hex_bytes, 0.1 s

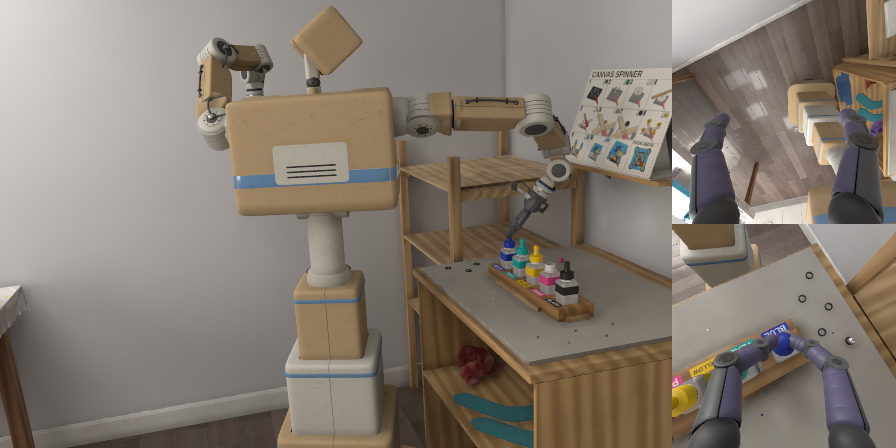R 488 523 1805, -56 81 18, 31 0 95, 9, tips 0 -13 145, 0 12 146. L -283 228 2147, 0 100 0, 99 0 -14, 126, tips 0 75 146, 0 -74 147. Base. Camera 679, -2 24 97, 100 8 0

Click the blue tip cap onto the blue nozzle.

800800800800800800FFF800800800800800800800800800800800800000800800800800800800800800800
